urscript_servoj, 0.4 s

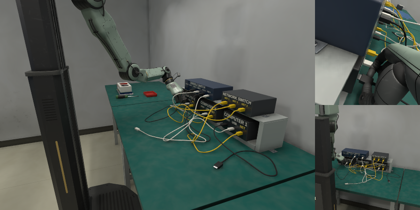R joints -34 26 64 -42 -99 129, 624 179 840, 33 -4 -94, -4 -100 3, 5, tips 22 39 128, 24 72 130, 8 54 76, -13 52 68. Torso joints 721. Base. Camera 97 -923 1211, 28 91 -30, 95 -30 -2
servoj([-0.5984, 0.4535, 1.1104, -0.7285, -1.7280, 2.2589])
rq_move(244)
set_thumb([0.022, 0.039, 0.128])
set_index([0.024, 0.072, 0.130])
set_middle([0.008, 0.054, 0.076])
set_ring([-0.013, 0.052, 0.068])
set_torso([0.721])
set_base([0.000, 0.000, 0.0000])

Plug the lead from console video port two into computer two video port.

servoj([-0.5811, 0.4787, 1.0803, -0.7061, -1.7177, 2.2977])
rq_move(255)
set_thumb([0.026, 0.065, 0.114])
set_index([0.029, 0.049, 0.115])
set_middle([0.008, 0.053, 0.076])
set_ring([-0.013, 0.052, 0.067])
set_base([0.000, 0.000, 0.0003])
